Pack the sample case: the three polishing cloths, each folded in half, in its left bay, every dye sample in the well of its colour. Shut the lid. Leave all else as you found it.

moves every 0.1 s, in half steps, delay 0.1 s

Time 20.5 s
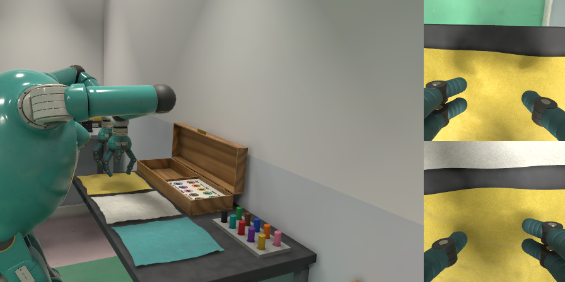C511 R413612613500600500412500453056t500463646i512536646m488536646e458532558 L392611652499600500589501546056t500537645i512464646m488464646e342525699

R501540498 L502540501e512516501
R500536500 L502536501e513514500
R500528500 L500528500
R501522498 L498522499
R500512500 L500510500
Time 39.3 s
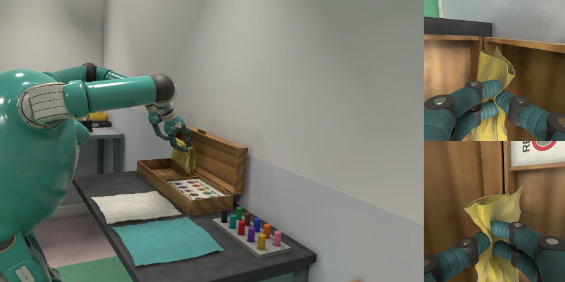C511 R474588645543587524424549458000t500488643i512504645m488505645e456522558 L452584683542587523577451542000t500510643i512499645m488498645e358518694

R493494497493500512500 L487494494493500514500
R494494499493500512500 L491494494493500514500
R496496498493500512500 L493496497493500514500
R498498497494500513500 L495498496493500514500
R499504498494500513500 L499504498493500514500
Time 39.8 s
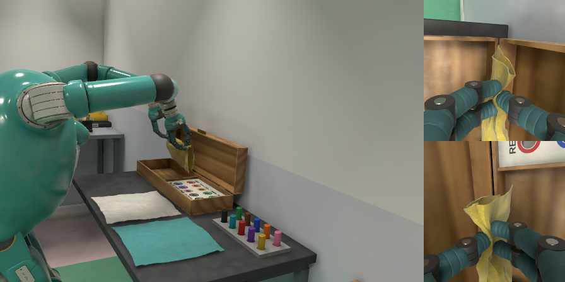C511 R473587644533592518419538455000t500488643i512504645m488505646e456522559 L449583682531594517582465545000t500510643i512499645m488498645e361517693

R500508500493500512500 L500508500493500514500
R501514502493500512500 L501514502492500513500
R501516502494500509500 L501516502493500512500
R500514500496500505500 L500514500495500508500
R500510500499500503500 L500510500498500504500
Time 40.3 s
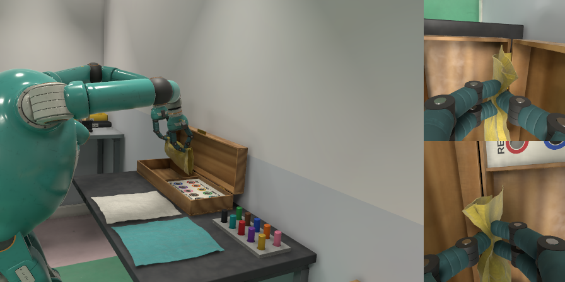C511 R473590644524596513416527453000t500489643i512504645m488506646e454525562 L449586681519598510586478547000t500510643i512499645m488499645e366519691

hold
hold
hold
hold
hold
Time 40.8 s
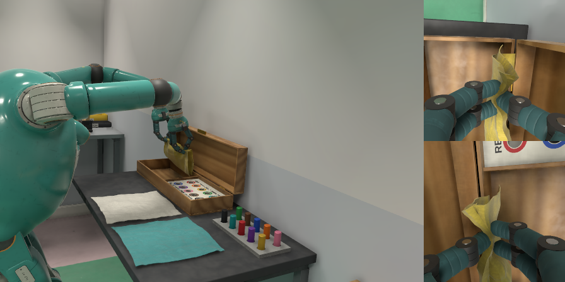C511 R473591644523596513416526453000t500489643i512504645m488506646e454526562 L449587681518598510586479547000t500510643i512499645m488499645e366520691

R499498498498500501500 L496496498e497488499
R496494498 L491492494499500503500e497486499
R491492497499500503500e501488497 L483488489
R490490495499500503500 L478486488499500503500
R488488493499500503500 L475484488498500504500
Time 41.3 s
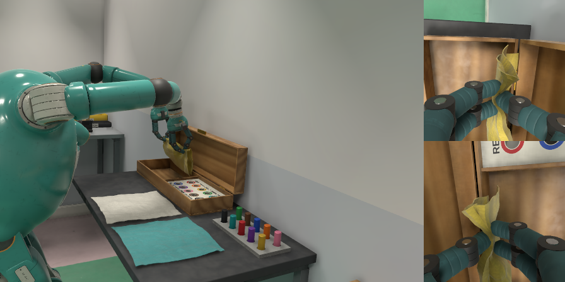C511 R471590643522597512415525453000t500489643i512504645m488506646e455524562 L446585680517598510586480547000t500510643i512499645m488499645e364517691

R486492493498500504500 L476490485
R491494494498500504500 L480492487498498504500
R495496496498500504500 L485494491498500504500
L491496494496500505500
R498502501498500501500 L496498498498500504500
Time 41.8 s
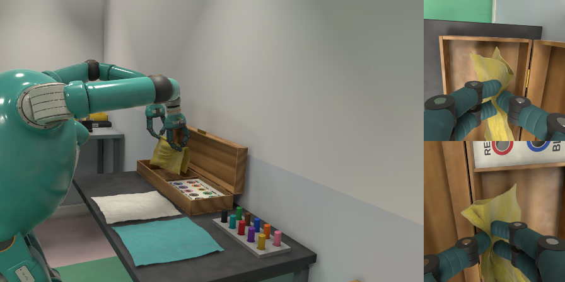C511 R469588641519598511414521453000t500489643i512504645m488506646e455523561 L441582676514599507587484548000t500510643i512499645m488499645e362515692

R501508502498500501500 L502506499499500503500
R503512501 L506514501
R506514501 L510520505
R506514501 L512520507
R504512502 L509516506
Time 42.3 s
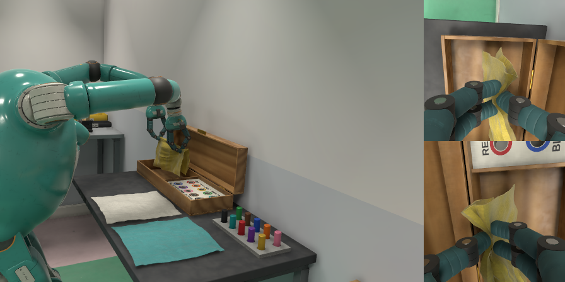C511 R470590642518598510414520453000t500489643i512504645m488506646e455525562 L442585677512599507587486548000t500510643i512499645m488499645e364517691

R504506502 L507510503
R503502501
L503502501
hold
L500500500
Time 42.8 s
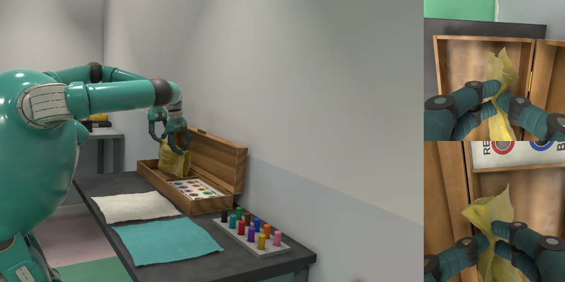C511 R470592642518598510414521453000t500489643i512504645m488506646e454526562 L443587678512599507587486548000t500510643i512499645m488499645e365518691

hold
hold
hold
hold
hold
